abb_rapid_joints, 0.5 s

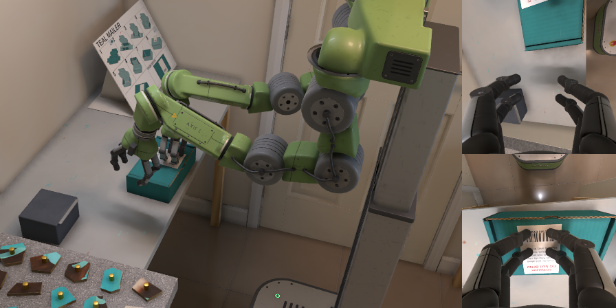R joints -22 -1 65 37 41 -121 -26, 527 -18 78, 5 0 -100, 0 100 0, 23, tips 18 -20 146, 18 19 146, -18 19 146, -18 -19 146. L joints 0 -17 82 46 43 -117 31, 566 179 153, 27 -7 -96, -95 15 -28, 59, tips 18 37 146, 18 -38 146, -18 -38 147, -18 38 146. Torso joints 732. Base. Camera 17 1251 1135, 20 -77 -61, -95 -31 7
T_ROB_R: MoveAbsJ [-22.4,-1.1,65.2,36.7,40.7,-121.5,-26.2], vmax, fine, tool0;
T_ROB_R: g_MoveTo 23.2;
T_ROB_R: Set_thumb [18.2,-19.9,146.3];
T_ROB_R: Set_index [18.4,19.2,146.3];
T_ROB_R: Set_middle [-18.4,18.9,146.3];
T_ROB_R: Set_ring [-18.4,-18.9,146.2];
T_ROB_L: MoveAbsJ [-0.2,-16.8,81.7,46.3,43.1,-117.1,31.3], vmax, fine, tool0;
T_ROB_L: g_MoveTo 59.1;
T_ROB_L: Set_thumb [18.1,37.4,146.3];
T_ROB_L: Set_index [18.4,-37.6,146.3];
T_ROB_L: Set_middle [-18.4,-37.6,146.7];
T_ROB_L: Set_ring [-18.4,37.5,146.4];
Set_torso [731.9];
Set_base [0.0,0.0,0.0];

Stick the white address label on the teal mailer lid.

T_ROB_R: MoveAbsJ [-22.2,0.1,62.1,36.3,39.2,-118.6,-28.0], vmax, fine, tool0;
T_ROB_R: g_MoveTo 26.9;
T_ROB_R: Set_thumb [18.2,-20.5,146.3];
T_ROB_R: Set_index [18.4,21.2,146.1];
T_ROB_R: Set_middle [-18.4,22.0,147.1];
T_ROB_R: Set_ring [-18.4,-21.8,147.2];
T_ROB_L: MoveAbsJ [-0.2,-15.8,81.0,45.6,43.0,-116.8,31.2], vmax, fine, tool0;
T_ROB_L: g_MoveTo 59.7;
T_ROB_L: Set_thumb [18.1,37.0,146.4];
T_ROB_L: Set_index [18.4,-37.8,146.4];
T_ROB_L: Set_middle [-18.4,-37.8,146.7];
T_ROB_L: Set_ring [-18.4,37.7,146.5];
Set_base [0.0,0.1,0.0];
